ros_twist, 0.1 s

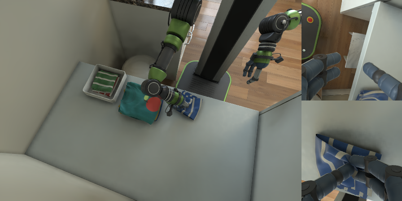R 547 -104 48, -15 34 -93, 14 -92 -36, 0, tips 0 -5 141, 12 6 144, -12 7 144. L 306 140 134, 27 6 -96, 93 24 28, 32, tips 0 25 146, 12 -24 147, -12 -24 147. Base. Camera 847 -91 831, -32 -20 -93, -43 90 -5

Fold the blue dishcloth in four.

right_twist: {linear: {x: 0.004, y: -0.017, z: -0.010}, angular: {x: 0.12, y: -0.29, z: 0.47}}
right_gripper: {position: 0.000}
right_thumb: {thumb_x: 0.000, thumb_y: 0.000, thumb_z: 0.000}
right_index: {index_x: 0.000, index_y: 0.000, index_z: 0.000}
right_middle: {middle_x: 0.000, middle_y: 0.000, middle_z: 0.000}
left_twist: {linear: {x: 0.000, y: 0.000, z: 0.000}, angular: {x: 0.00, y: 0.00, z: 0.00}}
left_gripper: {position: 0.032}
left_thumb: {thumb_x: 0.000, thumb_y: 0.000, thumb_z: 0.000}
left_index: {index_x: 0.000, index_y: 0.000, index_z: 0.000}
left_middle: {middle_x: 0.000, middle_y: 0.000, middle_z: 0.000}
cmd_vel: {linear: {x: 0.000, y: 0.000}, angular: {z: 0.00}}
